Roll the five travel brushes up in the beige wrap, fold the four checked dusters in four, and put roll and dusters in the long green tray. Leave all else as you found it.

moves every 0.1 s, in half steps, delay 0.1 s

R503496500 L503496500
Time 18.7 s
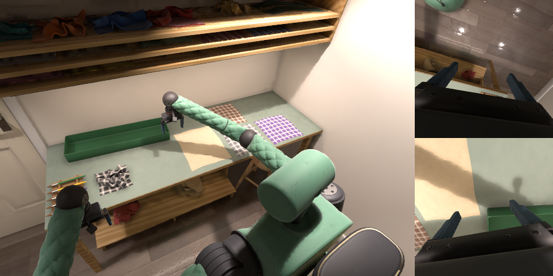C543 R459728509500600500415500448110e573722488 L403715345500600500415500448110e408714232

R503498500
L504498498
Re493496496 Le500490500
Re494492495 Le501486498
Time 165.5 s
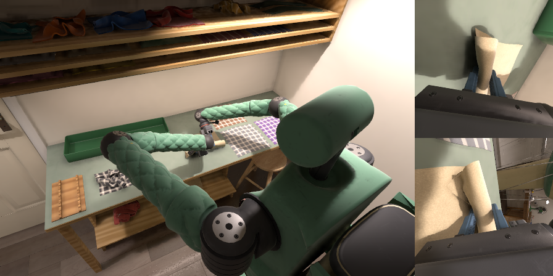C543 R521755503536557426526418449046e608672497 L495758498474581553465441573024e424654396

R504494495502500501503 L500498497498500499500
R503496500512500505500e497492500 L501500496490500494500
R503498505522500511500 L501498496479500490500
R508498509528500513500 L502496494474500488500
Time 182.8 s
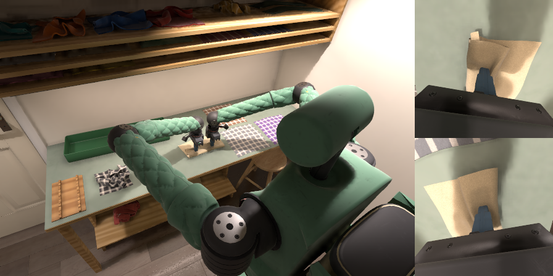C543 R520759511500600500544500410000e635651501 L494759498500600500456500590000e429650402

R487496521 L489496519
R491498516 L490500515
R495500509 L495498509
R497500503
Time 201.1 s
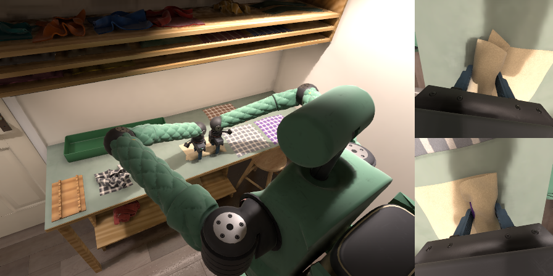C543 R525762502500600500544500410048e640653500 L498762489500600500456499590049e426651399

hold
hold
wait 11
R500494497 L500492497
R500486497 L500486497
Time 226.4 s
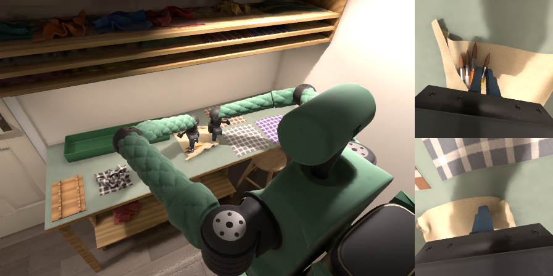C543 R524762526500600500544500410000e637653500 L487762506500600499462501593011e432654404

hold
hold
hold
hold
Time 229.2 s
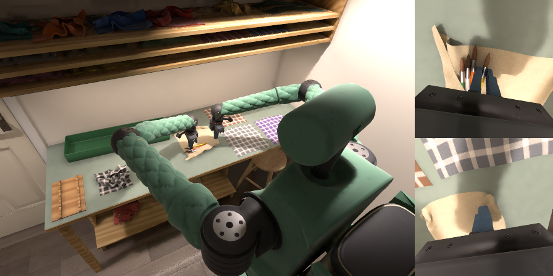C543 R526751519500600500544500410000e642647500 L486761506500600499462501593011e431654403

R510488501 L506496500
R520480504 L511496502e518508513
R526474507 L514496502
R529470506 L513494503
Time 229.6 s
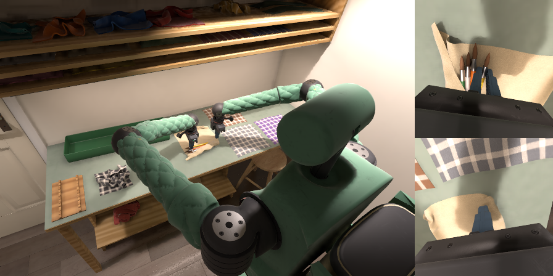C543 R528750520500600500544500410000e645646500 L487762506500600499462501593011e432654404

R533468505 L509488502
R536466504 L507482501
R536468502 L506478502
R531472498e515488497 L506474502
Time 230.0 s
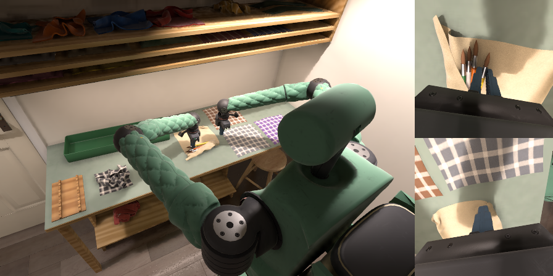C543 R535743522500600500544500410000e653644499 L489760507500600499462501593011e433653405

R523480498e507494498 L507472498e511496509
R512486495 L511470491
R508490494 L513470485
R507494495 L515478479
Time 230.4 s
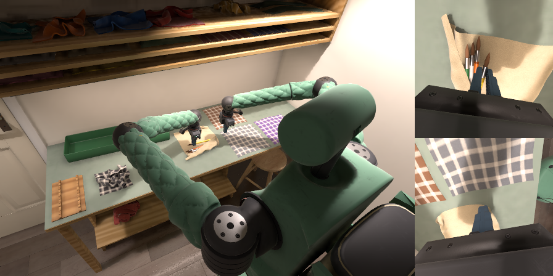C543 R541739522500600500544500410000e658641497 L491754507500600500462500593011e432649405

L514480475
L513484472
L512488471
L513488469e500500500
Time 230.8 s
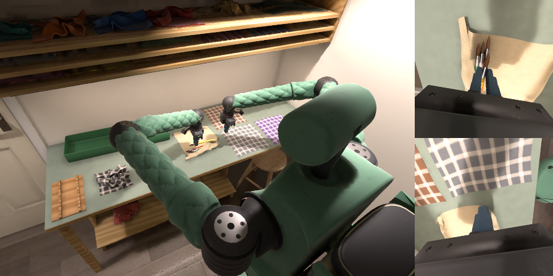C543 R542739521500600500544500410000e659641497 L494751502500600499462500593011e430647403

L516490466e500496500
L516492466
L514500465
L514502465
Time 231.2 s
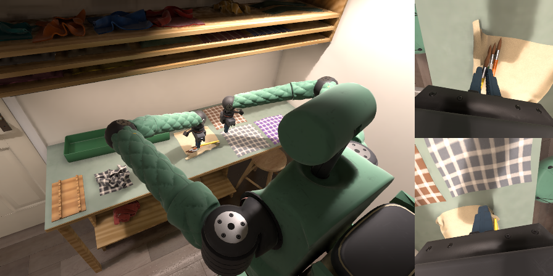C543 R542739521500600500544500410000e659641497 L498749496500600500462500593011e428644401

L514508465
L513510466
L512510471
L511510475
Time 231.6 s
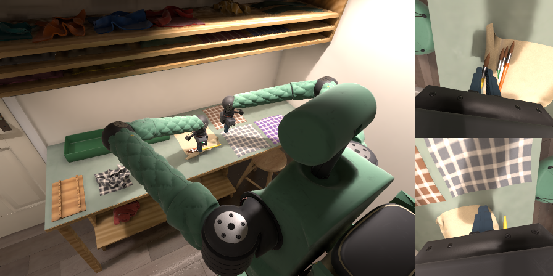C543 R541739521500600500544500410000e659641497 L501751488500600499462500593011e426645399

L506504484
hold
hold
hold
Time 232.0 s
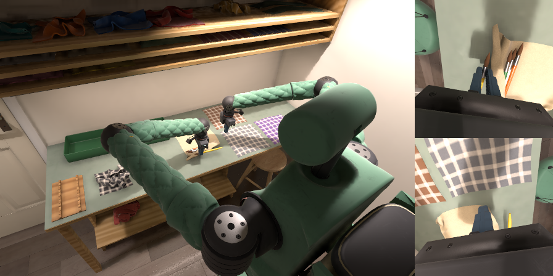C543 R541739521500600500544500410000e659641497 L502753485500600499462501593011e425646399

L494472510501498498500e508492509
L488452524501496498500
L478462541500494500500
L472486557500494500500
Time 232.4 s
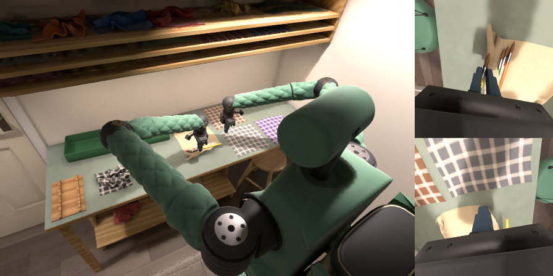C543 R541739521500600500544500410000e659642497 L500747489500600500460500592011e425643399

L467498566500496500500e534524531
L466500571502496501500e540524537
L469510561502496501500e538530533
L477524546e535542527
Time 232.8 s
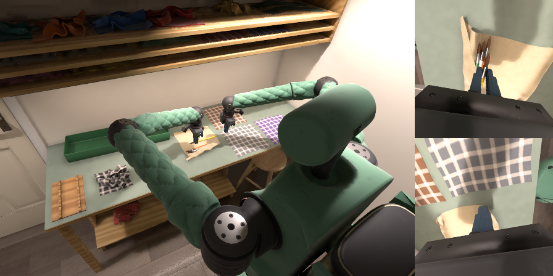C543 R541739521500600500544500410000e659641497 L493747505500600499457501590011e430644403

L482540530e531546522
L490552518e533548523
L493542508
L497526500
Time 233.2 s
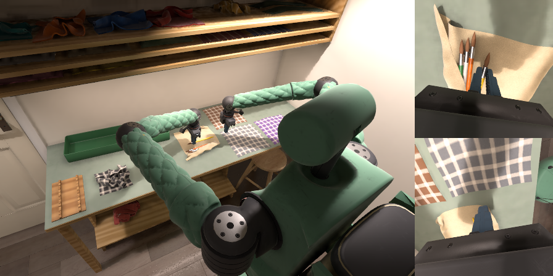C543 R541739521500600500544500410000e659641497 L490757511500600499457501590011e435651407

L500514497
L500510497
L500508497
L500508497
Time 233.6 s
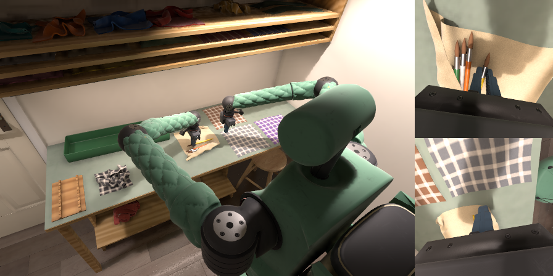C543 R541739521500600500544500410000e659641497 L490761511500600500457500590011e436654407

hold
hold
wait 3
L501494496
hold
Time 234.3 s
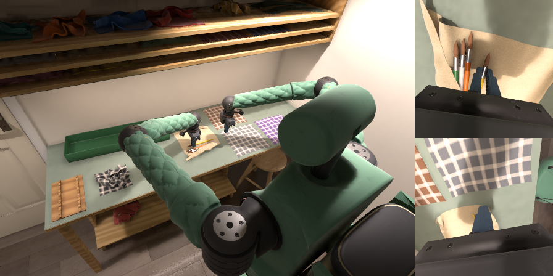C543 R541739521500600500544500410000e659641497 L490762511500600500457500590011e436655408

L500496497
L498498499500498500500
hold
L500496497500500500508
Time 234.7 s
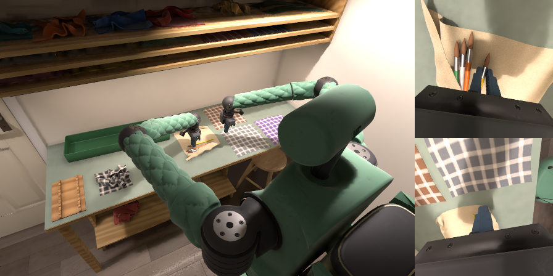C543 R541739521500600500544500410000e659641497 L490762511500600500456500590011e436655408

hold
hold
hold
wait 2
L500482497
